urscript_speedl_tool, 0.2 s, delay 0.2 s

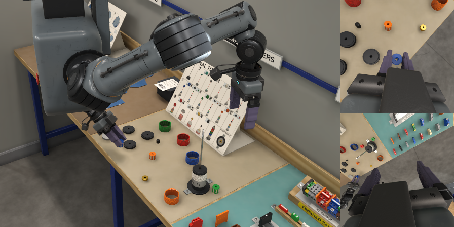R 221 672 1018, 0 100 0, 27 0 -96, 94. L -173 1075 1411, 64 74 -24, -35 0 -94, 27. Base. Camera 1160, 2 55 83, 100 -3 0

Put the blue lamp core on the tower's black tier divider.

speedl(in_tool([0.000, 0.000, 0.000, 0.00, 0.00, 0.00]), a=5) # right
rq_move(0) # right
speedl(in_tool([0.230, 0.029, 0.013, 0.00, 0.00, 0.00]), a=5) # left
rq_move(199) # left
set_base([0.000, 0.000, 0.00])
